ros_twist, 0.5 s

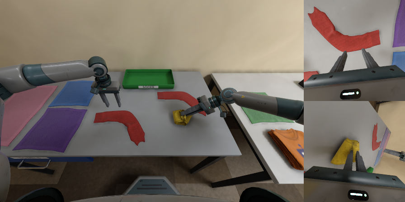R 523 -199 846, 0 77 -64, 0 64 77, 11. L 557 231 902, 0 0 -100, 0 100 0, 61. Base. Head 0 49. Camera 133 -1 1422, 66 0 -75, 0 -100 0

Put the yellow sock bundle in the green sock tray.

right_twist: {linear: {x: 0.000, y: -0.023, z: 0.026}, angular: {x: 0.00, y: 0.00, z: -0.01}}
right_gripper: {position: 0.022}
left_twist: {linear: {x: 0.000, y: 0.000, z: 0.000}, angular: {x: 0.00, y: 0.00, z: 0.00}}
left_gripper: {position: 0.061}
cmd_vel: {linear: {x: 0.000, y: 0.000}, angular: {z: 0.000}}
head: {pan: 0.00, tilt: 0.00}
